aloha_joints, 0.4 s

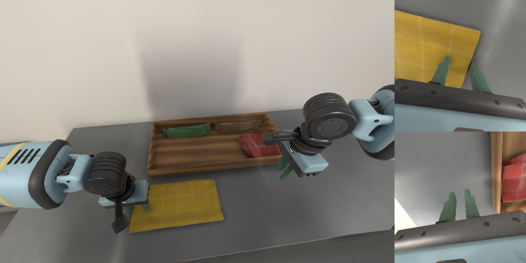R joints 125 67 -106 132 92 -84 -26, 361 -285 121, 0 1 -100, 100 0 0, 18. L joints 108 43 -108 128 76 -73 -93, 353 155 15, -1 -4 -100, 1 100 -4, 40. Torso joints 453. Base. Head -7 45. Camera 167 -10 511, 71 -9 -70, -12 -99 0
[1.887, 0.747, -1.890, 2.231, 1.330, -1.275, -1.631, 0.36, 2.181, 1.174, -1.850, 2.307, 1.608, -1.464, -0.456, 0.16, 0.453, 0.000, 0.000, 0.000, -0.120, 0.779]

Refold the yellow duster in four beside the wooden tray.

[1.875, 0.744, -1.896, 2.222, 1.316, -1.268, -1.632, 0.36, 2.181, 1.173, -1.850, 2.305, 1.609, -1.464, -0.456, 0.16, 0.452, 0.000, 0.000, 0.000, -0.118, 0.779]
